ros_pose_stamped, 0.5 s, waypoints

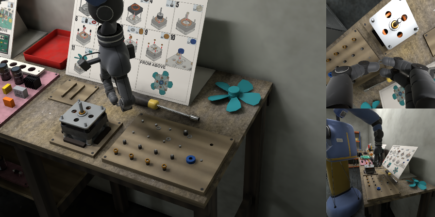R 712 13 71, 0 -1 -100, -32 95 -1, 2, tips 0 -14 158, 15 12 161, -15 8 159. Camera 787 -917 766, 2 79 -62, 99 -9 -7
pose: {position: {x: 0.7118, y: 0.0126, z: 0.0708}, orientation: {x: -0.163, y: 0.987, z: -0.004, w: 0.000}}
gripper: {position: 0.0017}
thumb: {thumb_x: 0.0000, thumb_y: -0.0138, thumb_z: 0.1584}
index: {index_x: 0.0152, index_y: 0.0123, index_z: 0.1608}
middle: {middle_x: -0.0152, middle_y: 0.0085, middle_z: 0.1591}

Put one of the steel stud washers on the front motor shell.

pose: {position: {x: 0.6767, y: 0.0225, z: 0.0827}, orientation: {x: -0.156, y: 0.988, z: -0.002, w: -0.005}}
gripper: {position: 0.0000}
thumb: {thumb_x: 0.0000, thumb_y: -0.0115, thumb_z: 0.1566}
index: {index_x: 0.0152, index_y: 0.0091, index_z: 0.1586}
middle: {middle_x: -0.0152, middle_y: 0.0083, middle_z: 0.1592}
